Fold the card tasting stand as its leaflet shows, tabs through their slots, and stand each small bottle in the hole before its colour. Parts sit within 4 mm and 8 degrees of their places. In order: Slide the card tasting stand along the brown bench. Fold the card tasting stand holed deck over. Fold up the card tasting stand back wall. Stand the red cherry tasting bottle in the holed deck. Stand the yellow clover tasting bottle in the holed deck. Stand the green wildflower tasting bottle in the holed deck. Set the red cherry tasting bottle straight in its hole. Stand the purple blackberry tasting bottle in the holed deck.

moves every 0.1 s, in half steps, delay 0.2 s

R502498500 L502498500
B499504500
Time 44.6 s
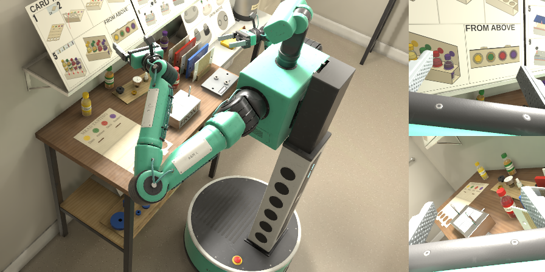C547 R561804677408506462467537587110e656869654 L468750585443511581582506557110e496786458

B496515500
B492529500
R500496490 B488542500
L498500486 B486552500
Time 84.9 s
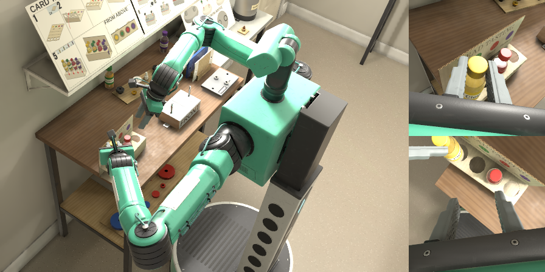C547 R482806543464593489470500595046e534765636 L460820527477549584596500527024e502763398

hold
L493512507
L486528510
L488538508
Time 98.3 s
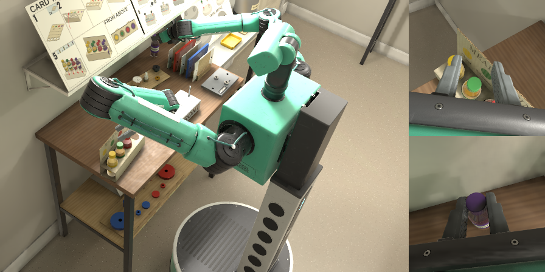C547 R479834706437561548561500580024e605781686 L459817538426564479474501596039e459730483

R416494384508486514500e423522477 L411472428503526480500e544534301
R416494388505486509500e418518472 L416480423503526480500e552560312
R417494391501486504500e414516467 L420484421503526480500e556596329
R419494393502486502500e411512462 L422486420501528480500e554632349
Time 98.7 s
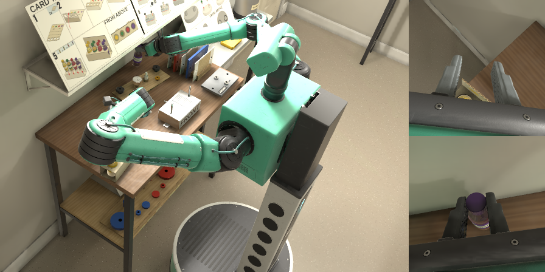C547 R461833682428552545553500585024e590786682 L441810525434575494492501600039e468736442

R421496391502486502500e412510457 L439492431501522484500e544620398
R422496389500486500500e415506453 L468496460
R428498386500486500500e414508447 L495496491500504500500
R435496383500486502500e416506443
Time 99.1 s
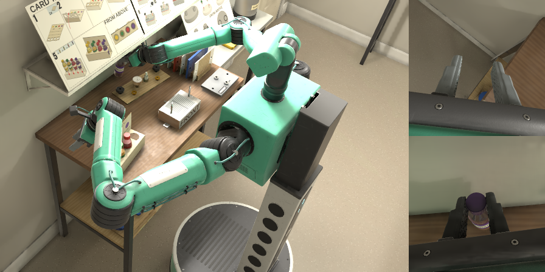C547 R444833659423552538544500590024e572788674 L428809512443582504507500600039e477758419

R452496376500486502500e432508448
R481494371500486500500e447508456
R518494371500486500500e472508475
R558492386498486500500e498504498
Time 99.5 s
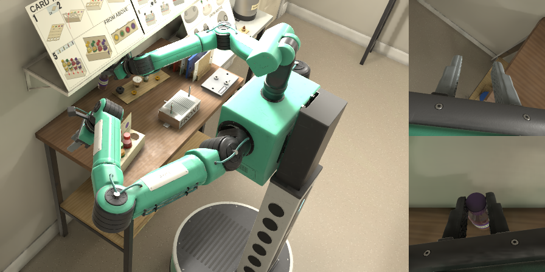C547 R433833634420552530535500594024e558789663 L428809512443582504507500600039e477758418

R590488402497486495500e514496513 L504496503
R608484413496486489500e521486520
R613480420496486487500e523482522
R614476424496486485500e519482518
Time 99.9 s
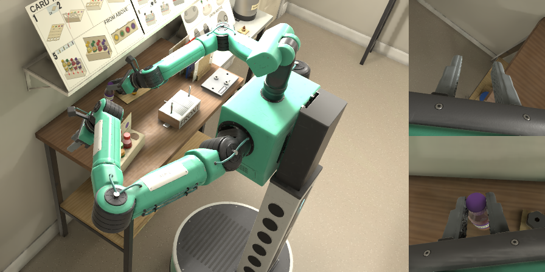C547 R449831612419555521525500597024e560788665 L428809512443582504507500600039e477757418

R614470424496486485500e516478515
R613464422498486487500e507472509
R604460416499486492500e492472499
R589454408499486496500e475480481
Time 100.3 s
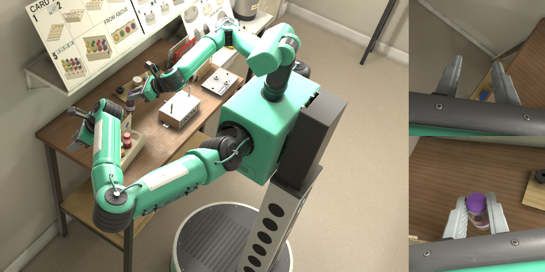C547 R472825595423563512515500599024e563783668 L428809512443582504507500600039e477757418

R561458395498488498500e450482461
R520472382500488500500e426490437
R485492386500490500500e418500419
R463508408e432512423
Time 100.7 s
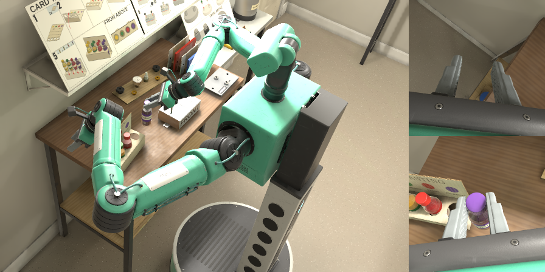C547 R485818574424564505506500600024e553780660 L428809512443582504507500600039e477758418

R465514445e458514448
R482508477
hold
hold
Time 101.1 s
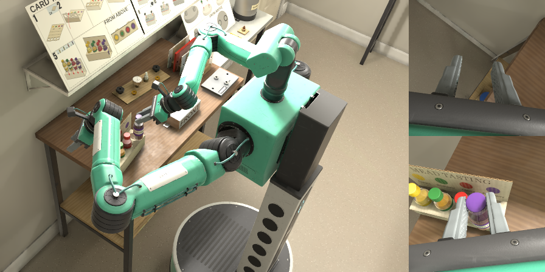C547 R478820560424565503504500600024e543781649 L428809512443582504507500600039e476757419

hold
hold
hold
R506498503 L504498503
